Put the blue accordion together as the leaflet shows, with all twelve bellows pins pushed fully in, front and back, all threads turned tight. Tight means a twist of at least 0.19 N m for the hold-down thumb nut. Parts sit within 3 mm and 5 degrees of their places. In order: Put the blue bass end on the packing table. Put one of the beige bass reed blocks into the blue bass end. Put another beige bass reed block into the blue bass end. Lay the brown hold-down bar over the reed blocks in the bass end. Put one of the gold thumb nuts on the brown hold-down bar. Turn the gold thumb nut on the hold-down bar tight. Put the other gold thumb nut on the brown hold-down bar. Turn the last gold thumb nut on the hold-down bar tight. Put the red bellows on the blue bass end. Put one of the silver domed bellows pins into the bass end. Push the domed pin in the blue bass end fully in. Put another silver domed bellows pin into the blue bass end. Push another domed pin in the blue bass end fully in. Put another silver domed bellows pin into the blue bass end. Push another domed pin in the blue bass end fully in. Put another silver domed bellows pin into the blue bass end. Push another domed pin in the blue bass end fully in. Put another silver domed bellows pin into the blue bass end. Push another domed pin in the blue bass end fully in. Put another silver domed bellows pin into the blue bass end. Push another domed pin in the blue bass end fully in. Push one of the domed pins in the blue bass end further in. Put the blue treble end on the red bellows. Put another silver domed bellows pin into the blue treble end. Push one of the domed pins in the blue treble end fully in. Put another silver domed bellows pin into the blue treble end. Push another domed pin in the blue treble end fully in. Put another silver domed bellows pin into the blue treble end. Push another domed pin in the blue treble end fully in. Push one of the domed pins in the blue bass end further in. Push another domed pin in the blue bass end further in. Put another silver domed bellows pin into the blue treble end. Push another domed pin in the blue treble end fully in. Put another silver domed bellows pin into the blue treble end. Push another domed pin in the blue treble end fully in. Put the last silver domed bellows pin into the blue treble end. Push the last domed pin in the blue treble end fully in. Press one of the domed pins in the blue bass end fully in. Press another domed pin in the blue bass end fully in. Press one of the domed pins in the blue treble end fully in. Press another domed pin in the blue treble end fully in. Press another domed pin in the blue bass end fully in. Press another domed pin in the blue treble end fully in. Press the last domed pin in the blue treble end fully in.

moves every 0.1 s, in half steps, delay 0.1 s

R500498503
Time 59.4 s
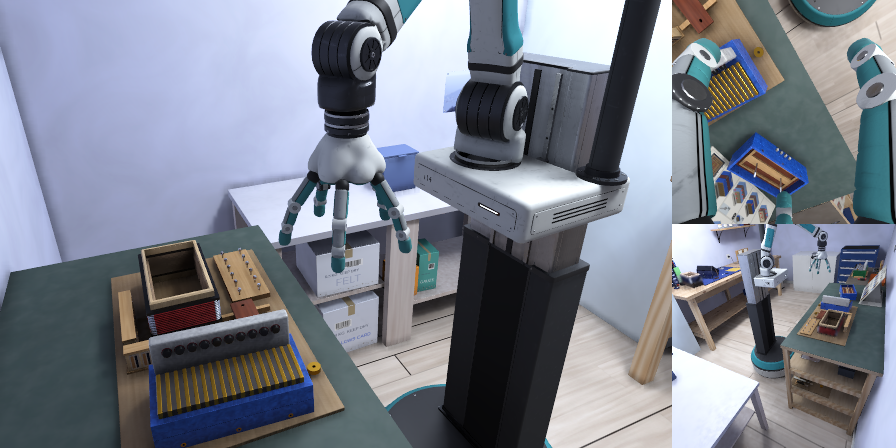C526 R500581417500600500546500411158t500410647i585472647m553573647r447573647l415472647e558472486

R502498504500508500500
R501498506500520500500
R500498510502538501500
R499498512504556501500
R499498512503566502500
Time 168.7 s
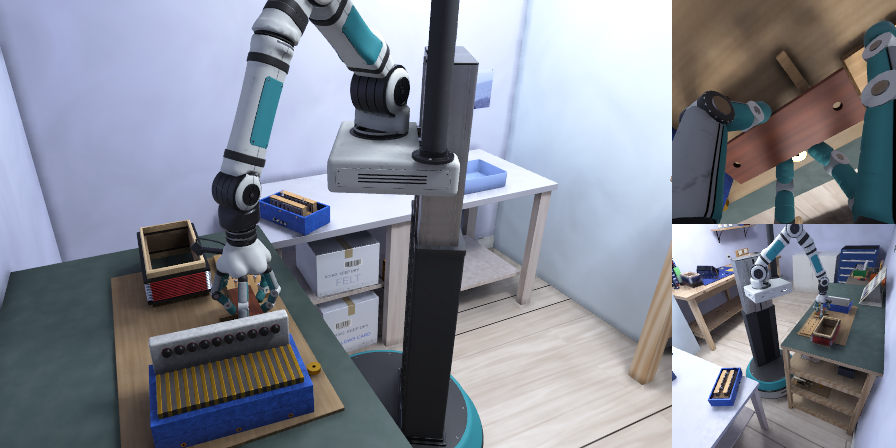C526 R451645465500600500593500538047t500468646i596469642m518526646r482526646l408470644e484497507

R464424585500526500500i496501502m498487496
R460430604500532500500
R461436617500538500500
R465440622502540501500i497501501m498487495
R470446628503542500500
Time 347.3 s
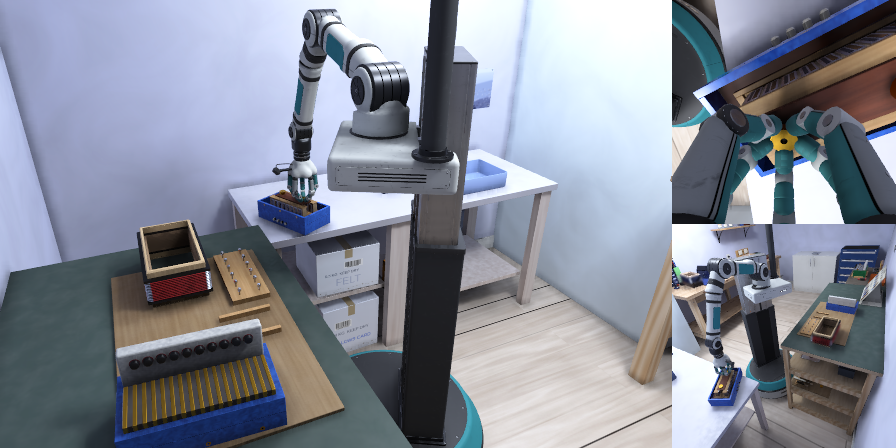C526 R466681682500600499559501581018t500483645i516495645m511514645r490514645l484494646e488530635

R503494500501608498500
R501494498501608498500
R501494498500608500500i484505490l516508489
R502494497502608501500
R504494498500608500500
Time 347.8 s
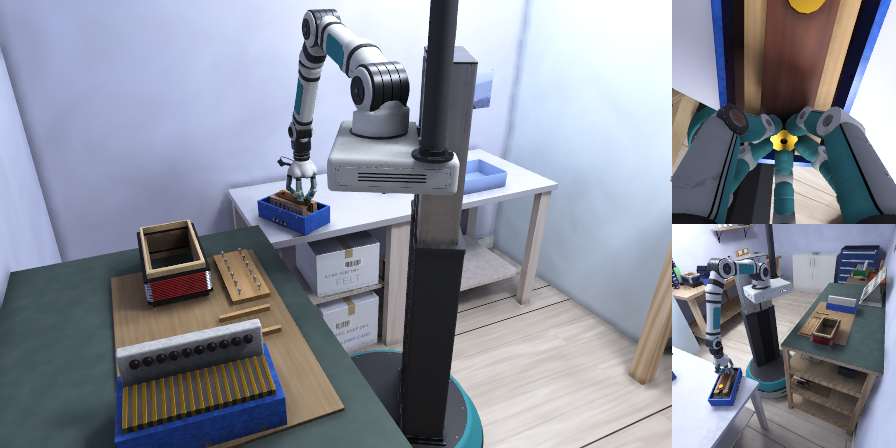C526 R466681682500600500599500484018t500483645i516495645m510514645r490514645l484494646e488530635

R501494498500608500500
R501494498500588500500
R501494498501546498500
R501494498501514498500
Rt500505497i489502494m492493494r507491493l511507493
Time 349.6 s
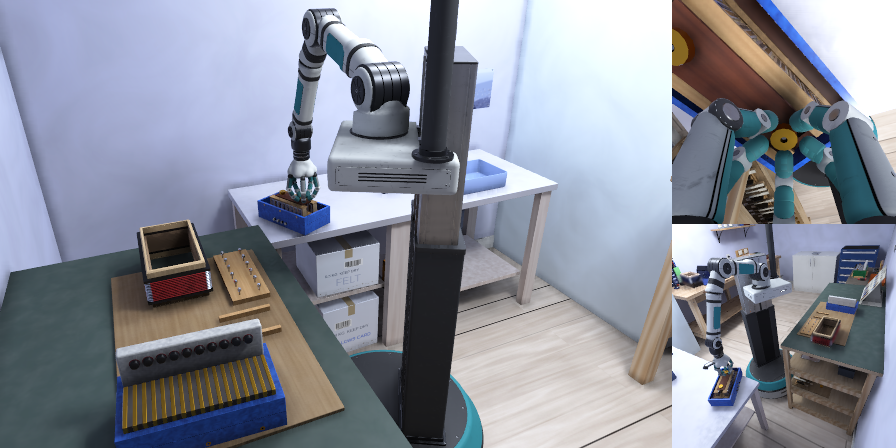C526 R466680682501600500567500426031t500477646i522493645m514519645r486519646l478492646e488530635

R501498498499448502500t500498501i502499501l498500501
R501498498499420502500
R503498500500402500500
R501498498502394501500
R501498498502394501500
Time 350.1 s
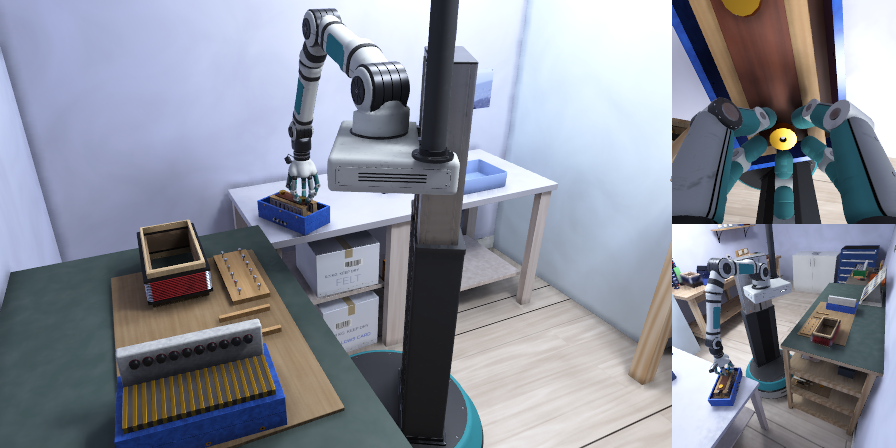C526 R466680682500600500598500479033t500475646i524492646m514520646r485520646l476493647e488530635

R501498498500394500500
R501498498500394500500
R501498498499394502500
R501498498500394500500
R501498498500394500500
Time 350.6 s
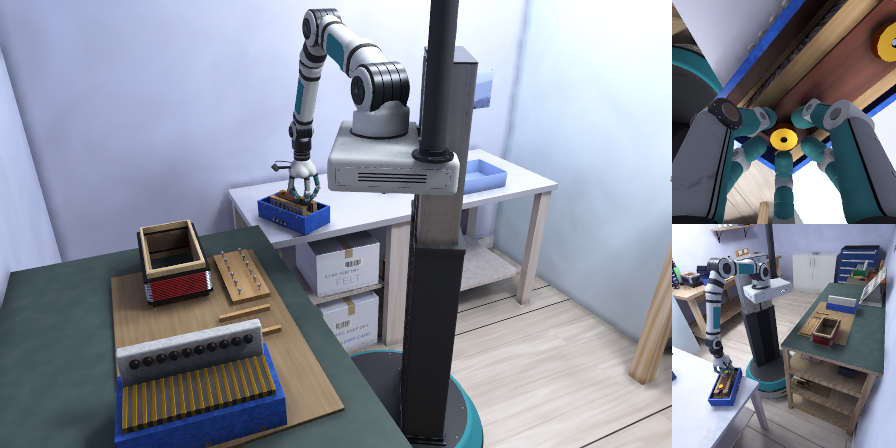C526 R466681682500600500564500576033t500475646i524492646m514520646r485520646l476493647e488530635

R501498498500394500500
R503496500500396500500
R501498498500396500500
R501498498500394500500
R501498498500394500500
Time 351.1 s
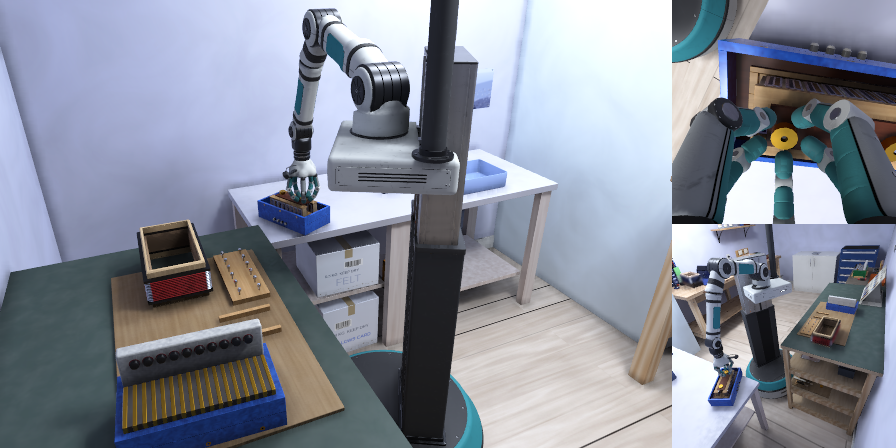C526 R466681682500600500473500596033t500475646i524492646m514520646r485520646l476493647e488530635

R501496498500394500500
R501498498500394500500
R501498498500394500500
R501498498500394500500
R501498498500394500500
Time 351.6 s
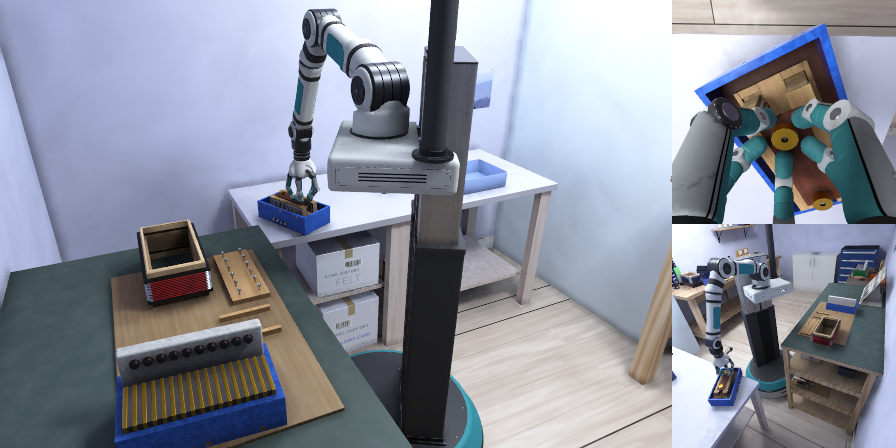C526 R466680682500600500405500532033t500475646i524492646m514520646r485520646l476493647e488530635

R501498498500394500500
R502498497500394500500
R502498497500394500500
R501498498500394500500
R501498498500394500500
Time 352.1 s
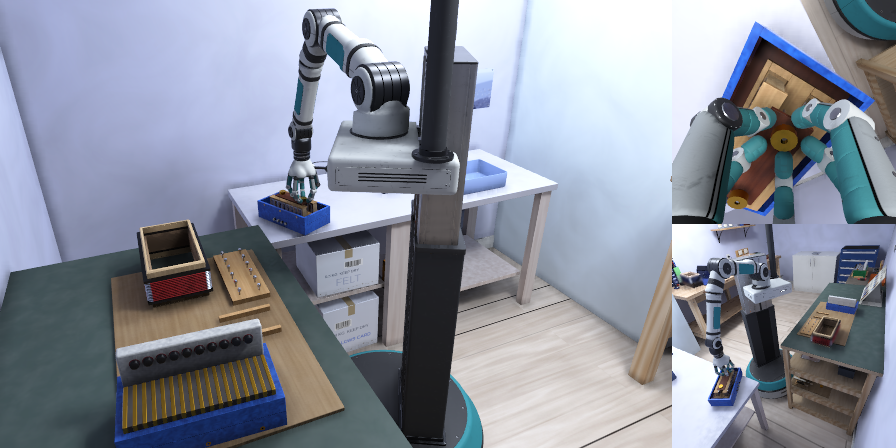C526 R466681682501600500415500447033t500475646i524492646m514520646r485520646l476493647e488530635

R501498498500396500500
R501496498500396500500
R501496498499394502500
R501498498499396502500
R501498498502430501500
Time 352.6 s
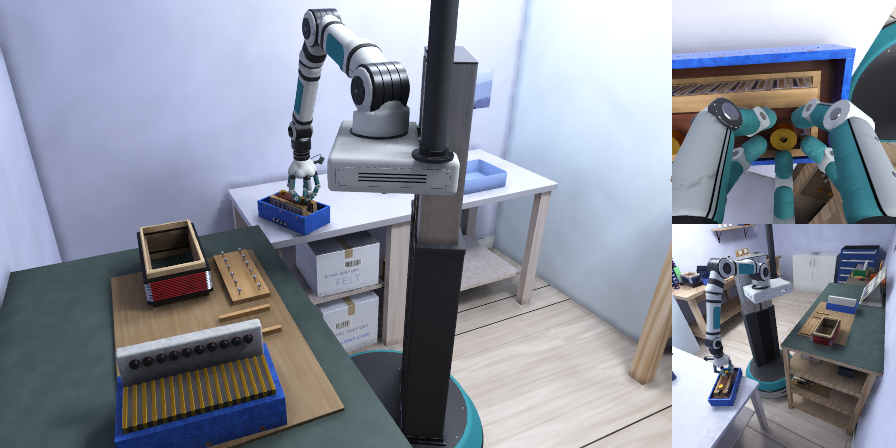C526 R466680682500600499496499400033t500475646i524492646m514520646r485520646l476493647e488530635

R501498498502470501500
R501498498500494500500
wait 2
Rt500501500i499500500l502500500
Rt500504500i496501500m498497501r502497501l505501500
Rt500505500i496502500
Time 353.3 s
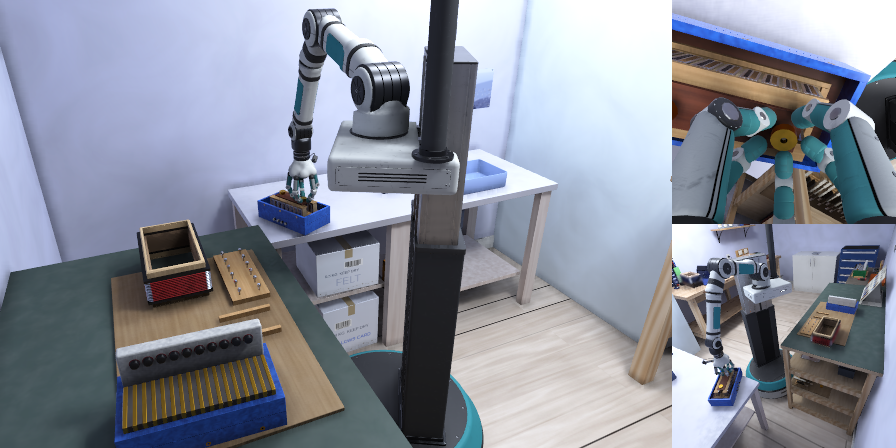C526 R466681682500600500518500402033t500475646i524492646m514520646r485520646l477492647e488530635

Rt500505500i496502500m497496500r503496500l505502500
Rt500501500i499501500m499498499r501499499l502501499
Rt500504498i493502497m495493496r505494496l508503496
Rt500509495i486504493m492488493r509488493l514505492
Rt500514493i481506489m488484489r512484489l520506488
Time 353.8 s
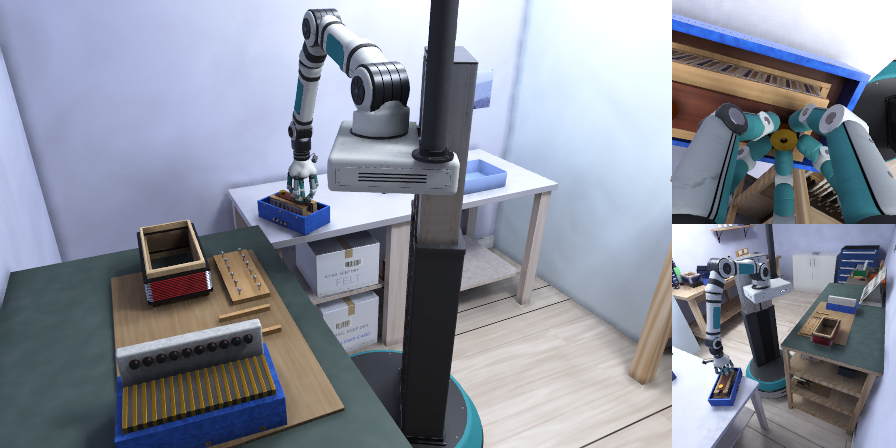C526 R466681682500600500518500402021t500481646i518494646m511515645r489515645l482494646e488530635

Rt500508496i487504493m492489493r508489493l514505492
R501496498500516500500t500507497i489504494m493491494r507491494l513504493
R501496498500536500500r508491494
R501496498500564500500l513503493
R501496498500592500500
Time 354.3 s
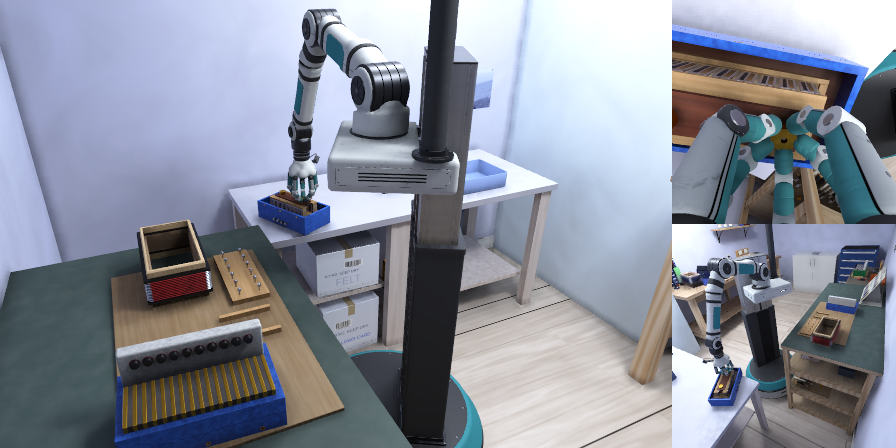C526 R466681682500600500500500400018t500483645i517494645m511513645r490514645l483495646e488530635

R503496500500606500500i488505493m492491494r508490494l514503493
R503496500501608498500t500509495i486506492m490489492r509488492l516504491
R501496498501608498500t500510495i484506491m489488491r510486491l518504490
R501496498500608500500t500510494i483506490m489486490r511485490l519504489
R501496498500608500500
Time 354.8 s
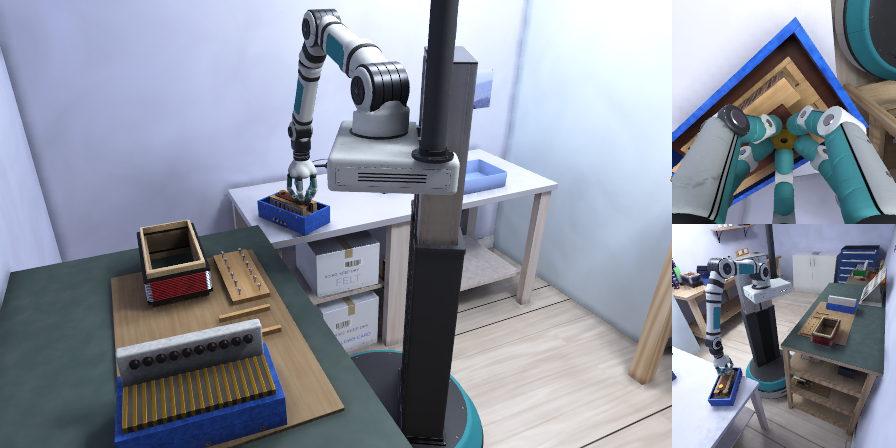C526 R466681682501600500418500443018t500483645i517495645m510514645r490514645l484495646e488530635

R501496498500608500500m489487490
R501496498500608500500
R503496500500608500500
R503496500501608498500
R501496498501610498500
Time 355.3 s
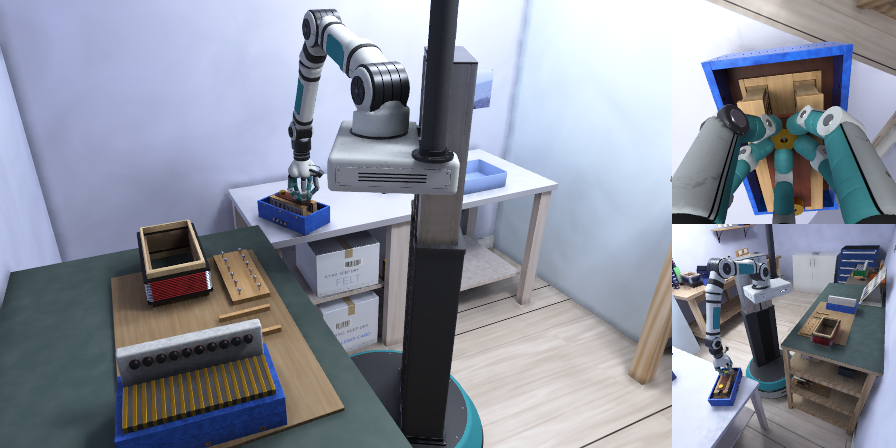C526 R466681682500600499407500538018t500483645i517494646m511513645r490514645l484495646e488530635

R501496498500610500500
R501496498500608500500
R501496498500608500500
R502496497500608500500
R502496497502608501500
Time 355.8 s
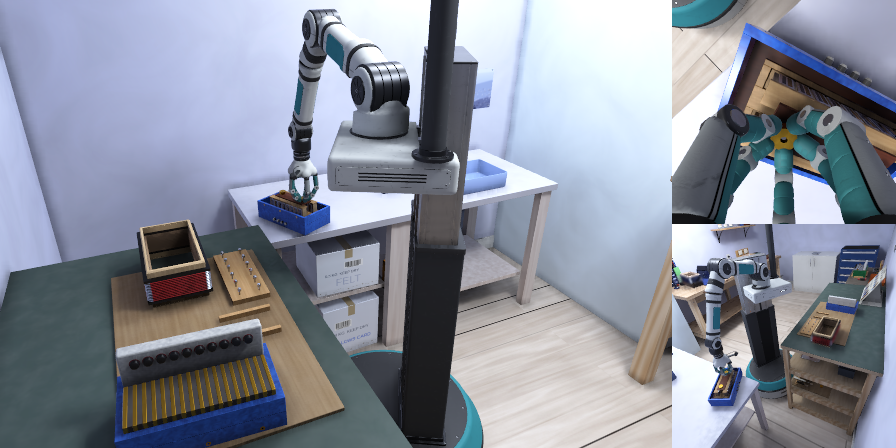C526 R466681682500600499472501596018t500483645i517494645m510513645r490514645l484495646e488531635

R501496498500608500500
R501496498500608500500
R501496498500608500500
R501496498501608498500
R501496498500610500500m488488490l518503489
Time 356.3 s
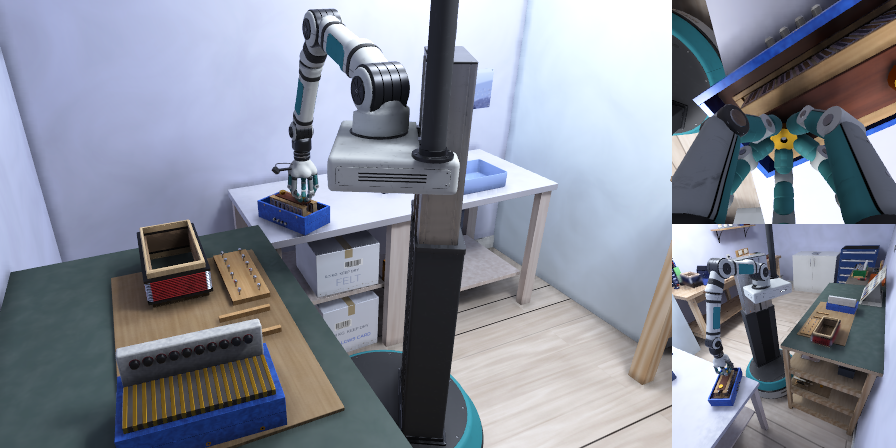C526 R466681682500600500573501568018t500483645i517494645m510513645r490514645l484495646e488530635

R501496498500610500500
R501496498500608500500
R501496498500608500500
R501496498500608500500
R501496498501608498500
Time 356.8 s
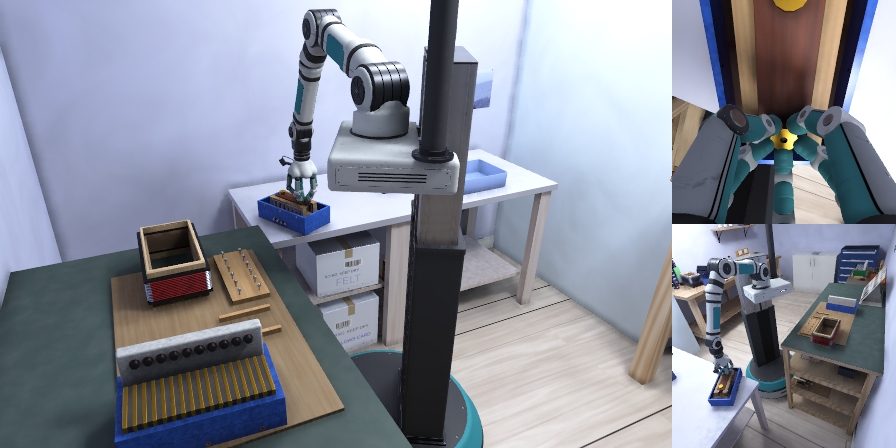C526 R466681682500600500599500485018t500483645i517494645m510513645r490513645l484494646e488530635

R501494498501606498500
R501494498500574500500
hold
R503496500502506501500t500509495i485506491m490489492r511488491l517503491
Rt500506497i489505494m492493495r509492494l513502494
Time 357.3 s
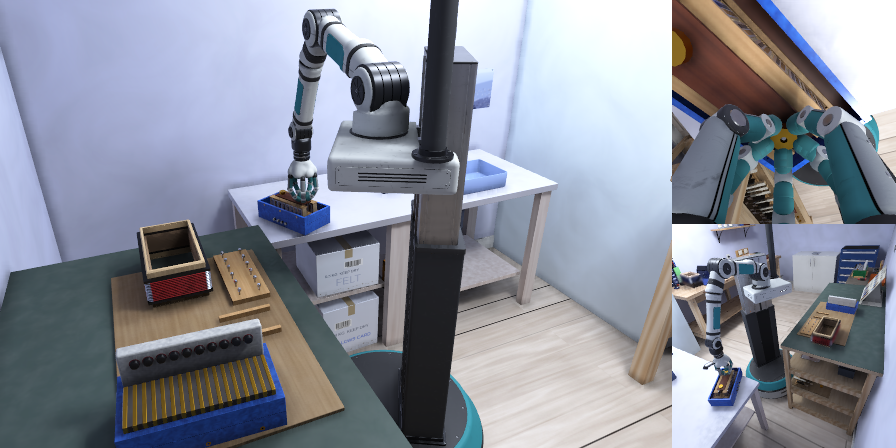C526 R466681682500600500564500423018t500483645i517494645m510514645r489513645l484494646e488530635

Rt500507497i488505493m491492494r509491493l514502493
R501496498i489505494m492492495l513502493
Rt500503498i495502497m497496497r504496497l506501497
Rt500500499i500499500m500500499r500499500l500500499
Rt500499500m500500499r499500500l499500500
Ri501500500m500501500
Rt500499500m500501500r500501500l499500500
Rt500498500i502500500m501502500r499502500l498499500
Rt500496499i504499499m503503499r498503499l496498499
Rt500497500i503499500m502502500r498503499l497499500
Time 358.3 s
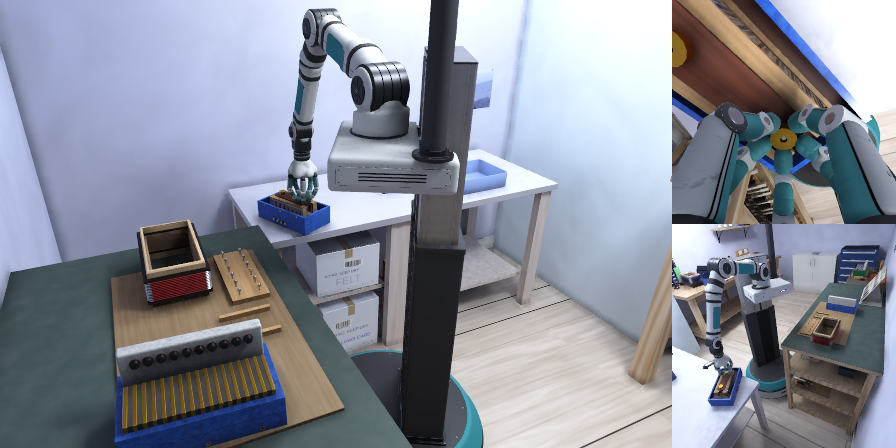C526 R466681682500600500564500423024t500480646i519494646m511516645r488516646l480494646e488530635

Rt500497500i503499500m502502501r498503500l497499500
R501498498500498500500t500498501i502499501m502502502l498499501
R501498498500484500500t500498501i502499501m501502501r499502501l498499500
R501498498500464500500m501502501
R501498498500436500500l499500500
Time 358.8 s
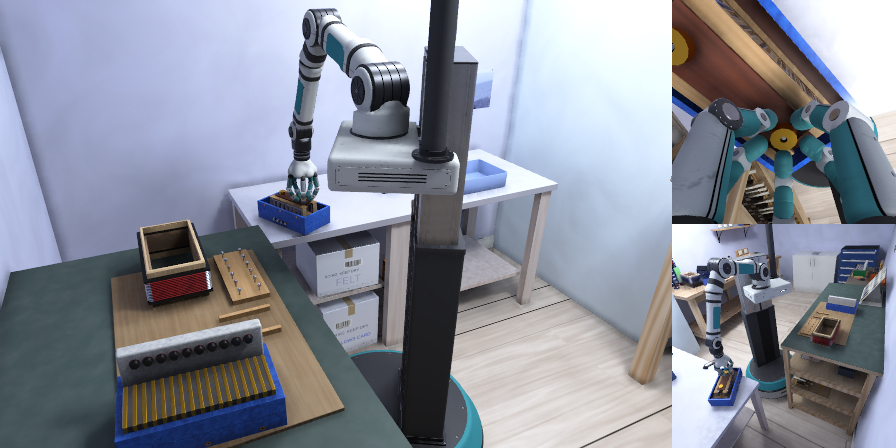C526 R466681682500600500570500429032t500476646i523492646m514519646r485519646l477492646e488530635

R501498498500412500500t500499500i501500500
R502498497500398500500r500501500
R502498497500394500500
R501498498500394500500
R501498498500394500500
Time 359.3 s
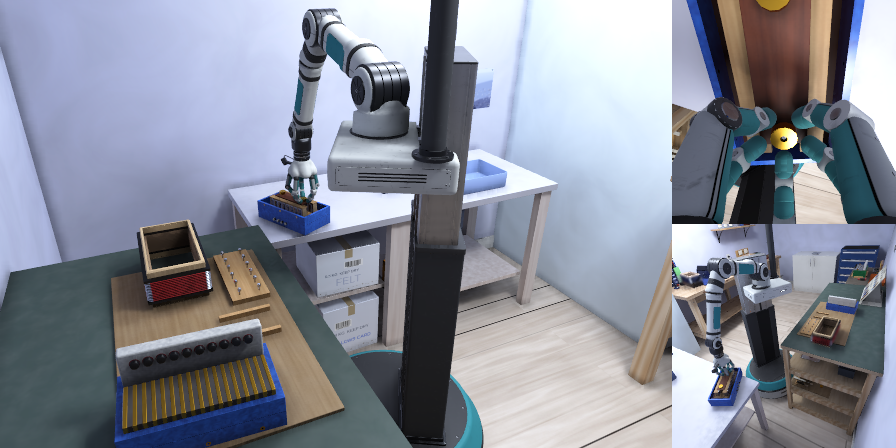C526 R466681682500600500600500496034t500475646i524492646m514520647r485520646l476492646e488530635

R501498498499394502500
R503496500499394502500
R503498500500396500500
R501498498500394500500
R500498497500394500500
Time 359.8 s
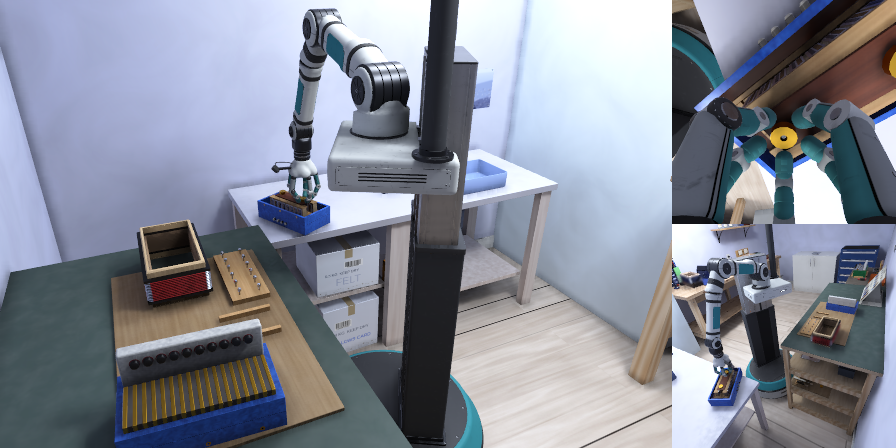C526 R466681682500600500551500586034t500475646i524492646m514520647r485521646l476492646e488530635

R501498498500394500500
R501498498500394500500
R501498498499394502500
R501498498499396502500
R501498498500396500500
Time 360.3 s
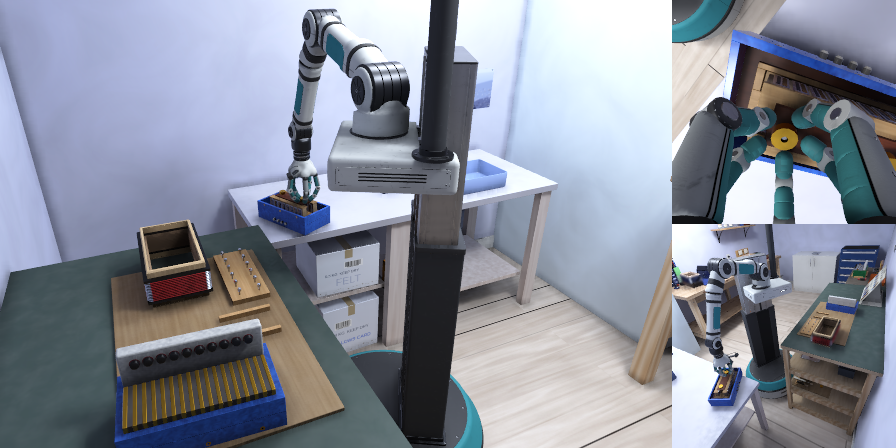C526 R466681682500600499458501591034t500475646i524492646m514520647r485521646l476492646e488530635

R501498498502394501500
R501498498500394500500
R503498500500394500500
R501498498500394500500
R501498498500394500500
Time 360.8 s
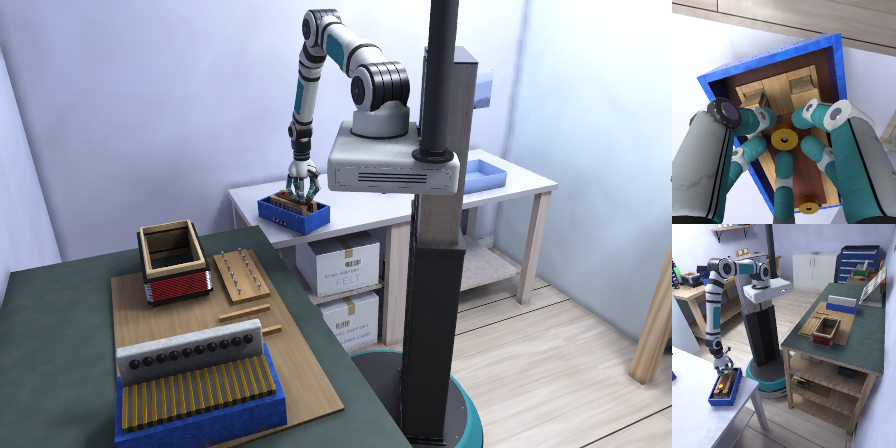C526 R466681682500600500401500516034t500475646i524492646m514520647r485521646l476492646e488530635

R501498498500394500500
R501498498500394500500
R501498498500394500500
R501498498499394502500
R501498498499394502500
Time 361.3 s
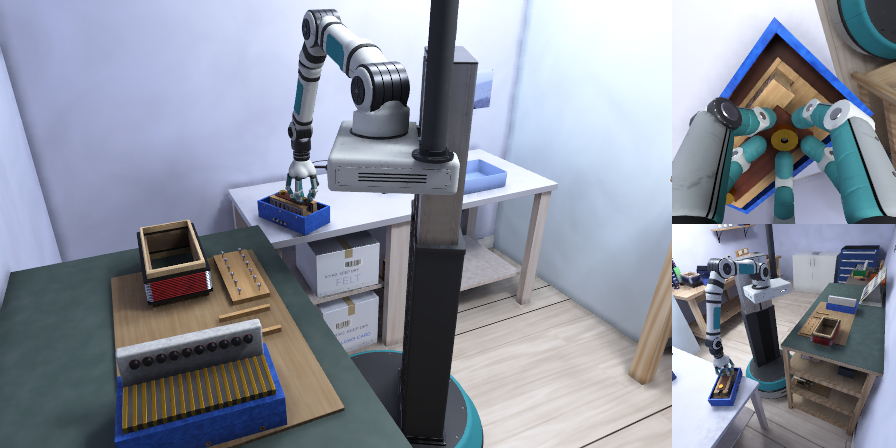C526 R466681682501600500425500434034t500475646i524492646m514520647r485521646l476492646e488531635

R502498497502396501500
R502498497502396501500
R501498498500408500500
R501498498500446500500
R501498498500482500500
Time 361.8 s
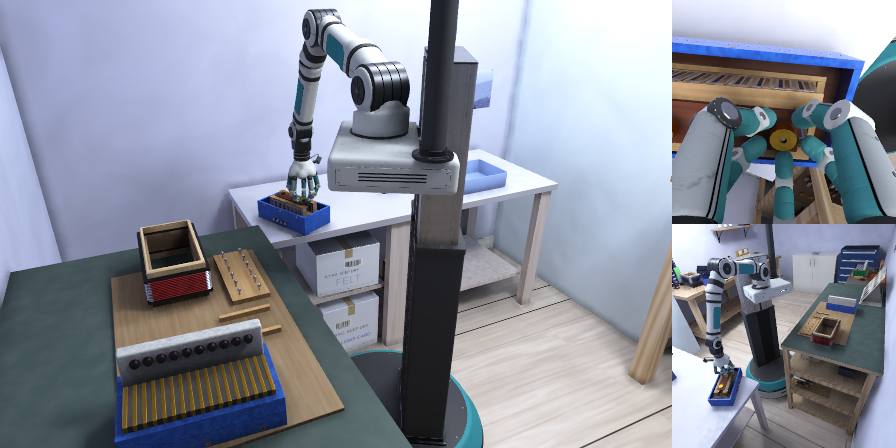C526 R466681682500600500514500401034t500475646i524492646m515520647r485521646l476492646e488530635

hold
hold
Rt500502500i498500500m498498500r501498500l502501500
Rt500504500i496501500m497496500r502496500l504502500
Ri496501500m497495500l505502500
Rt500504500i496502500m497495500r503496500l505501500
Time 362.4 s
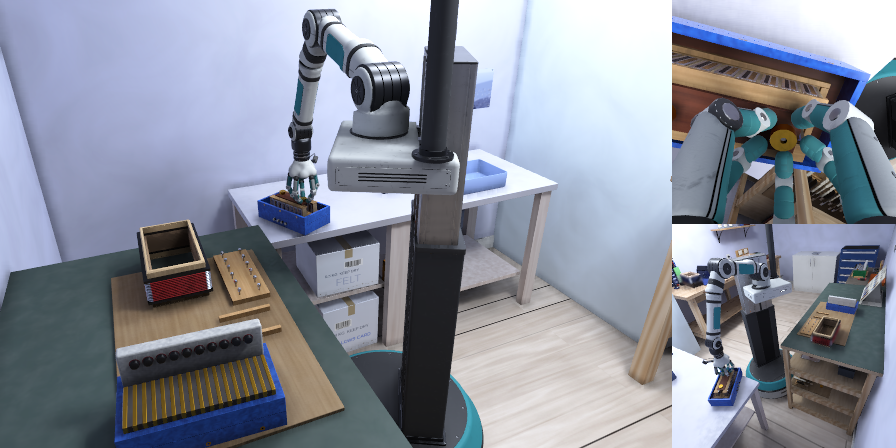C526 R466681682500600500516500401031t500476646i523492647m513519647r486519646l477493647e488530635

Rt500504500i495502500m497496500r503496500l505501500
Rt500504500r503496500l504501500
Rt500502499i496501498m496495497r503497498l505502498
Rt500510494i485505491m489485489r510487490l516505490
R501498498500504500500t500517489i476507483m484477481r515479482l525508482
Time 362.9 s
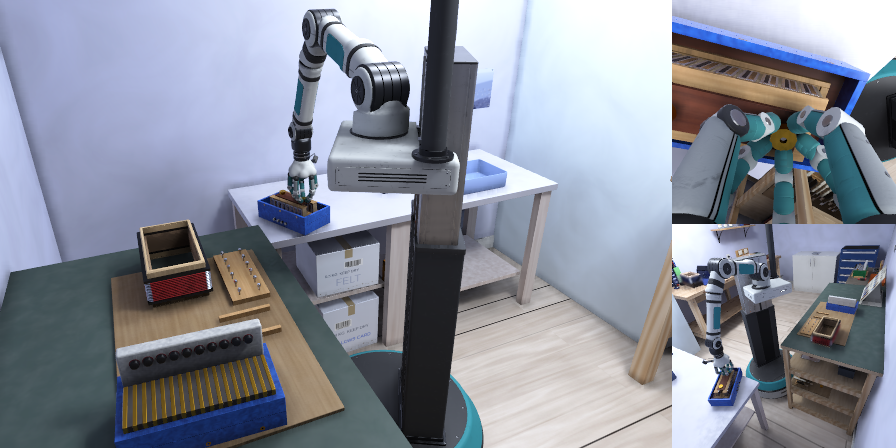C526 R466681682500600500516500401021t500481646i517495646m510514647r489515647l482494647e488531635

R501496498500522500500i478507485m485479483r514480484l524508483
R501496498502546501500t500513493i483506489m488483487r510484489l519507487
R501494498502576501500i483508489m487483487r509483489l520506487
R501494498500598500500
R500496500500606500500t500515491i481509486m485481484r510481486l523506484
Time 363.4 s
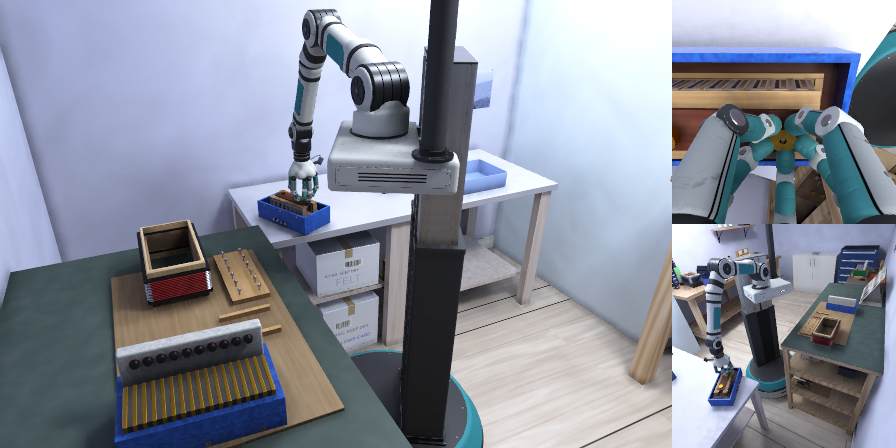C526 R466681682500600500474500403018t500482645i515494645m510513646r491515645l483495646e488531635

R500494500500608500500t500517489i478510484m484479481r512478483l526507482
R503494500500608500500t500519488i476511482m482476479r514476481l528508480
R503494500500608500500l529508479
R503494500501608498500r514475481
R503494500501608498500m482476479r513475481
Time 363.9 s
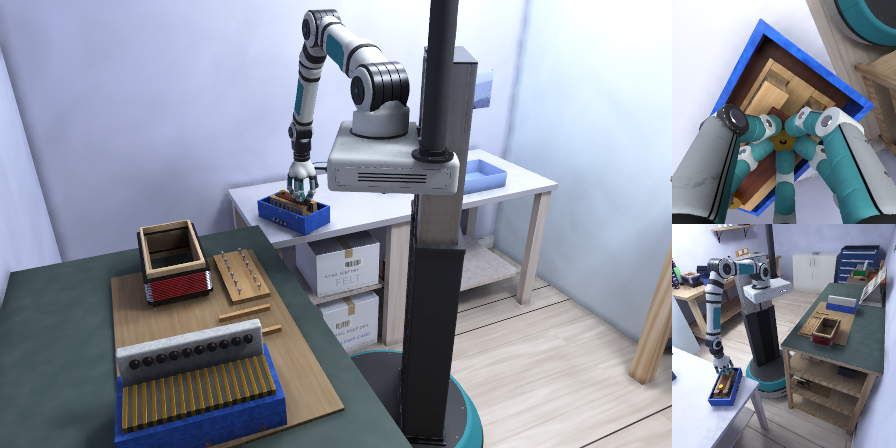C526 R466681682500600500405500469017t500483645i515494645m509513646r491514645l484495646e488531635

R503494500500608500500
R503494500500600500500
R503494500500574500500
R503494500500548500500
R503494500500538500500
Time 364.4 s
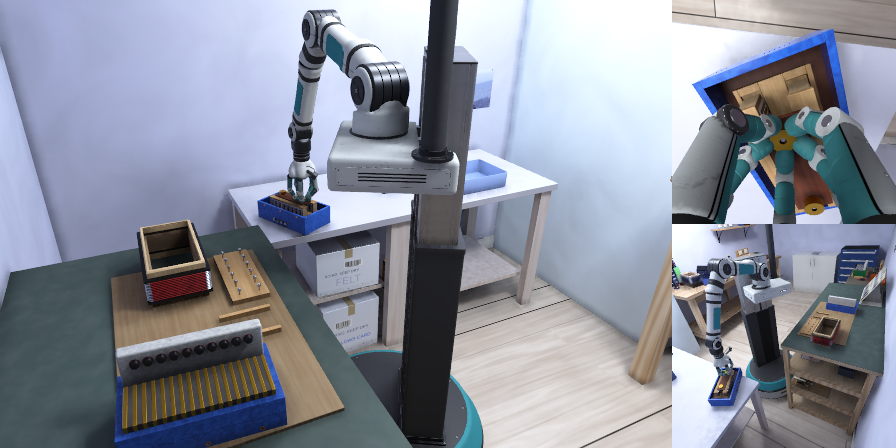C526 R466681682500600499411501545017t500483645i515494645m509513646r491514645l484495646e488531635

R503494500500536500500
R503494500500536500500
R503494500500544500500
R503494500500570500500t500519488i476512482m483476479r512474481
R504494498500586500500
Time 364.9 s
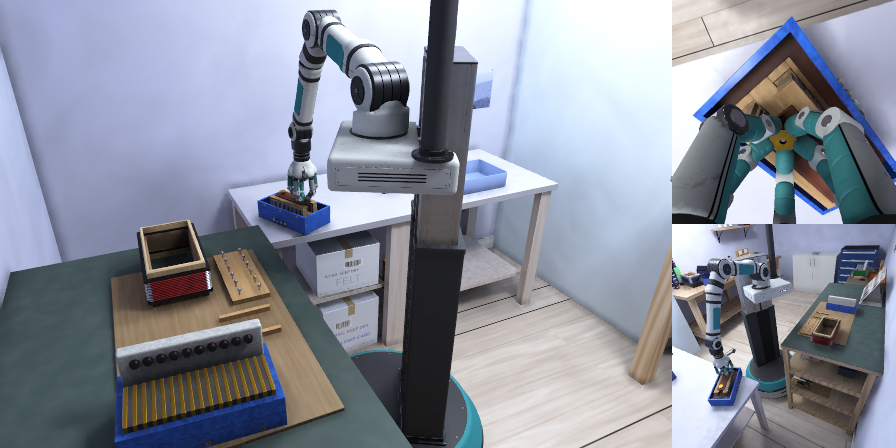C526 R466681682500600499438501578017t500483645i515494645m509513646r491514645l484495646e488531635

R504494498501570498500
R504494498501548498500
R504494498500538500500
R504494498500536500500
R504494498500534500500i477513482r511474481l529507479
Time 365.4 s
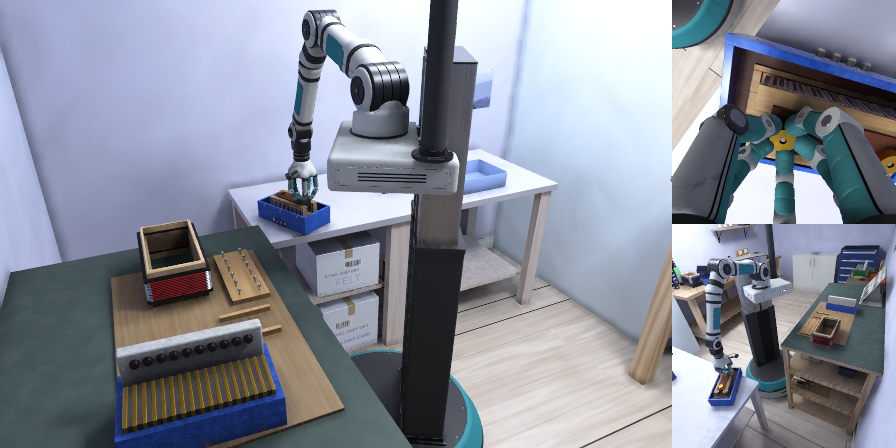C526 R466681682500600499487501599017t500483645i515494645m510512646r491514645l484495646e488531635

R502494497500540500500
R502494497500568500500
R502494497500588500500
R501498498500474500500i477514482m481477479r510473481l530505479
Ri478517482m479479479r509472480l530502478
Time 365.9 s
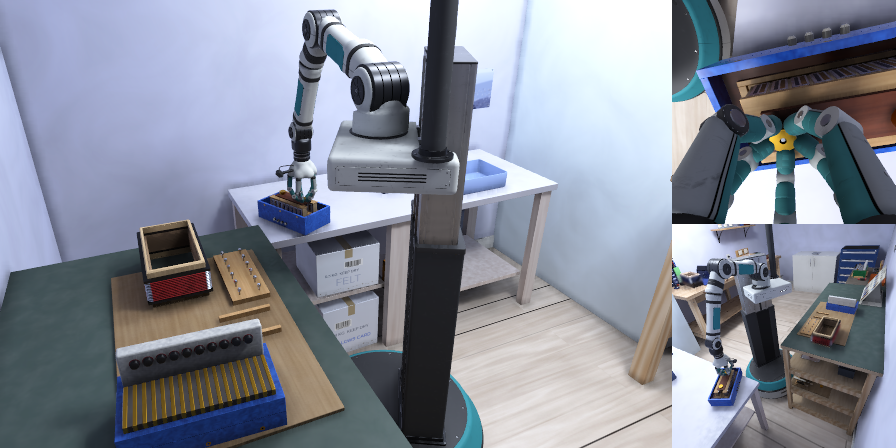C526 R466681682500600499537501593017t500483645i515492645m512511646r491515645l483497645e488531635

hold
Ri478513483m483477480r511474481l530507478
hold
Rt500512493i486507491m490485489r508484489l520506488
Rt500502499i498502499m498497499r502497499l504501499
Rt500499500i501500500m500501500r499500500l500499500
Rl500499500
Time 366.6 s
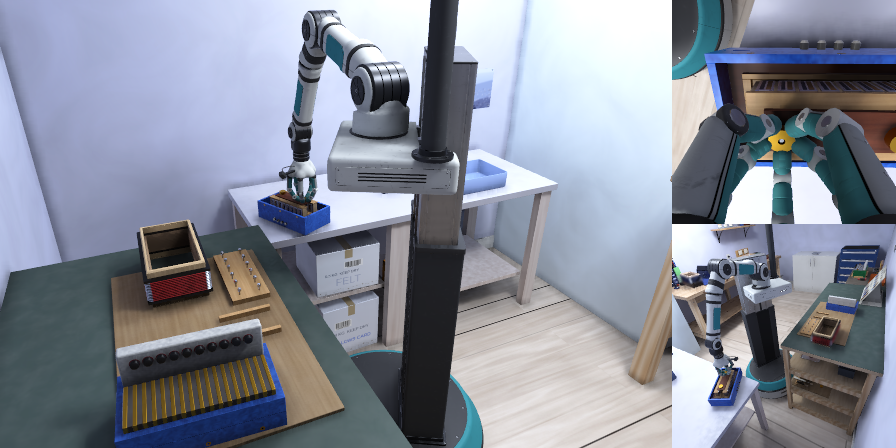C526 R466681682500600499507501600018t500482645i515495645m508514646r488514645l482493646e488531635

Rt500500499i501500499m500500499r500500499l500499499
Rt500500499m500500499r499500499l500500499
Rt500497499i503500499m502503499r498503499l496499499
Rt500494501i507498501m505507500r497505501l494499500
Rt500493501i508498501m507507500r497505501
Rt500496501i505498502m505504501r499504501
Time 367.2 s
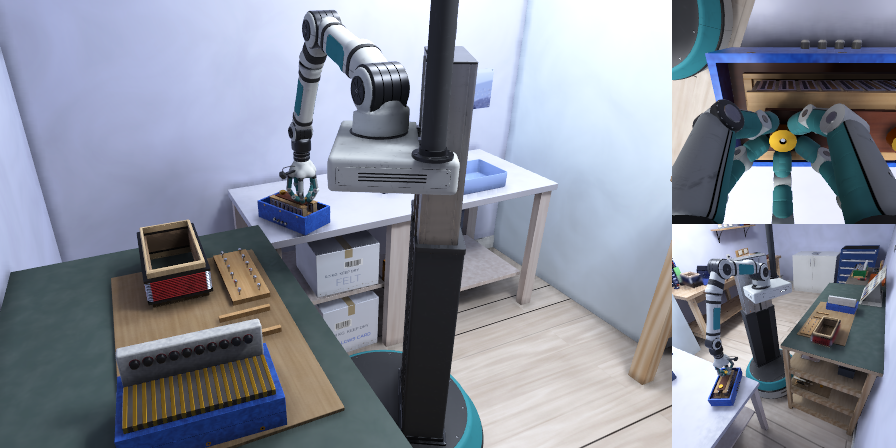C526 R466681682500600499507501600029t500476645i521494645m511519645r485518645l478492646e488531635

Rt500499501r500502501
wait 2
Ri501499500
Rl500501500
Rt500503500i498501500m499498500r502498500l502501500
Rt500505500i496502500m497496500r503496500l505502500
Rt500505500i495502500m495493500r503496500l508503500
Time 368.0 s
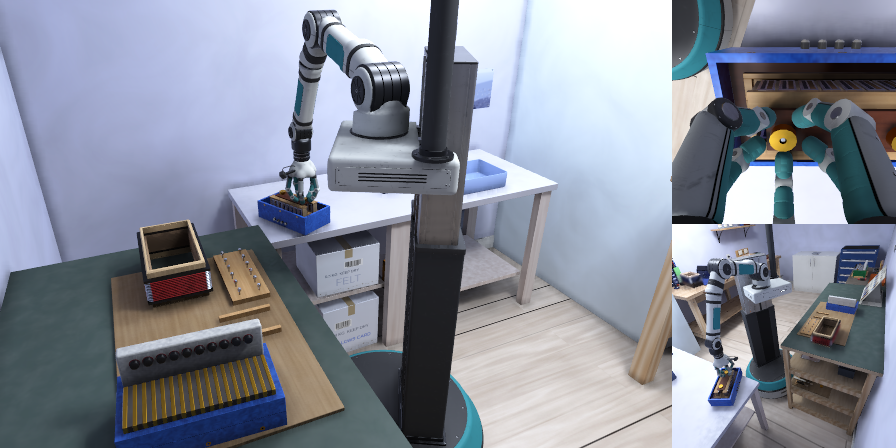C526 R466681682500600499507501600032t500476647i523493646m514520646r485520647l477492646e488531635

Rt500505500i496501500m498496500r500500499l504501500
Rt500505500i495501500m497496500r500500499l504502500
Rt500502500m498497500l503501500
Rt500506497i492503496m495493496r507490495l509503496
Rt500514491i482506488m488484487r515479487l520506487
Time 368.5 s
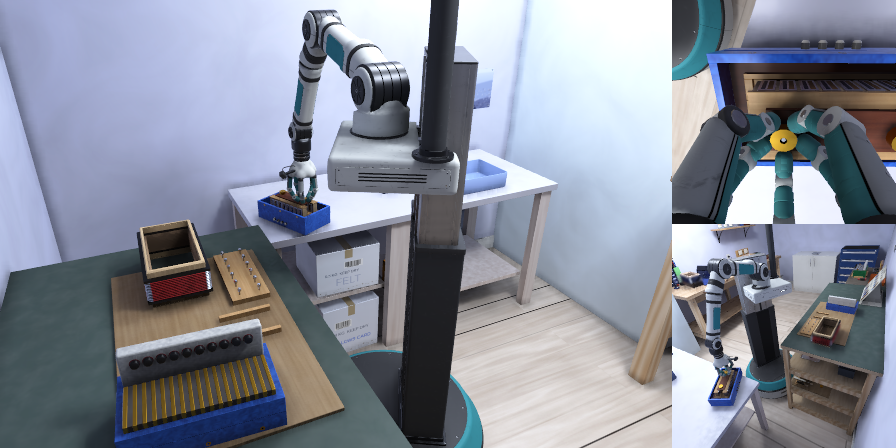C526 R466681682500600499507501600026t500481647i518494647m511515647r485520647l482494647e488531635

Rt500521486i474509480m483477479r521472479l528509479
Rt500521486i474509480r520472478l527510479
R500498497499506502500r521472478
R500498497499524502500m484478482r520472478
R501498498499548502500
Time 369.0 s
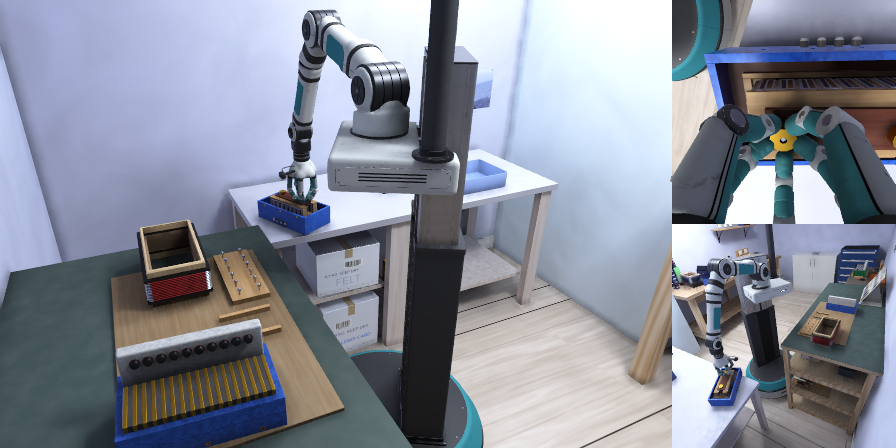C526 R466681682501600500512500599022t500482646i516494645m510513645r487519646l484495645e488531635

R501496498499574502500i476510482m484477481r513479485l529507479
R501496498500592500500t500518489i478511484m484480482r510479486l528504481
R501496498500600500500t500513492i485512488m485486487r503482491l523499486
R500496500502600501500t500515491i483516486m480486485r503478489l526495485
R500494500502600501500t500518489i481520483m476486482r504475486l528490482
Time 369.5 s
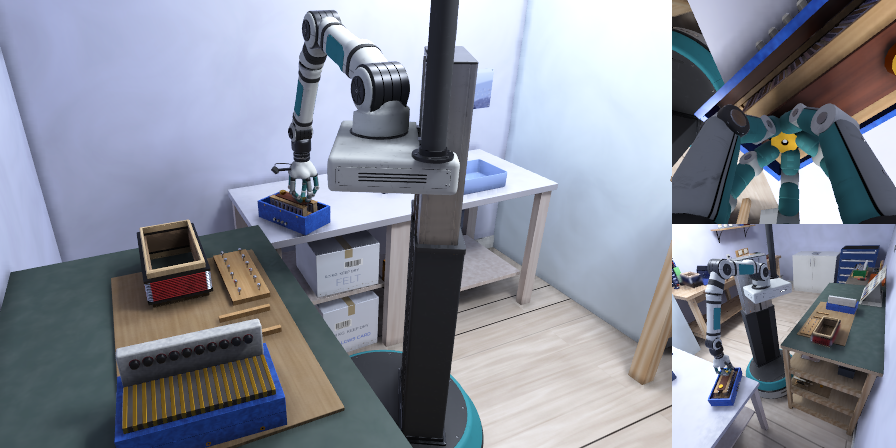C526 R466682682500600499576500565018t500484645i513489644m515508644r495517644l484503644e488531635

R500494500500592500500t500519488i480521482m474485481r506475485l530489481
R501498498500484500500i480522482m473486481r506475484l530487481
Ri481523482r505474484l531484481
Ri479517482m474488482l533484479
Ri477510483r509477485
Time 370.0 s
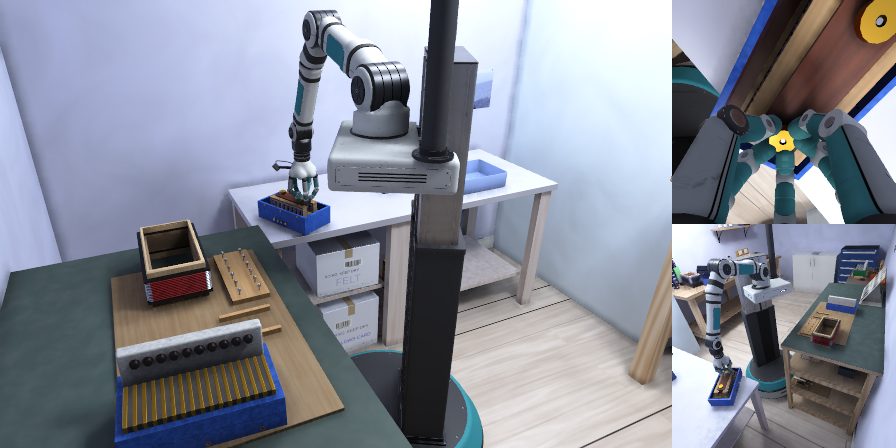C526 R466682683500600500587500549016t500483645i516499644m513509644r491514644l483499645e488531635

hold
R501498498500500500500t501520487i477508483m475488482r510479485
Rt501520487m474488482l534487478
hold
Rt501521487i477507483m475489482r511480485l534486477
R501498498500500500500
hold
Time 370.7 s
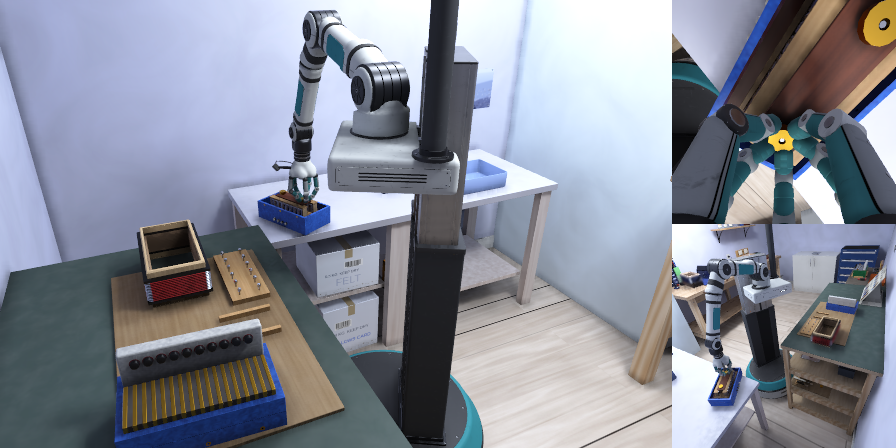C526 R466681683500600500586500551016t500482645i515498644m511510644r490513644l482497645e488531636

Rt501521487i477506484m475489483l534487477
hold
Rt501520488i478505485m478487484r511482487l534490478
Rt500510495i489503494m491493494r506491494l518496491
Rt500501500i500501500m500499500r500501500l500501500
Rt500499500i501500500m501500500l499500500
Rm500501500r499500500
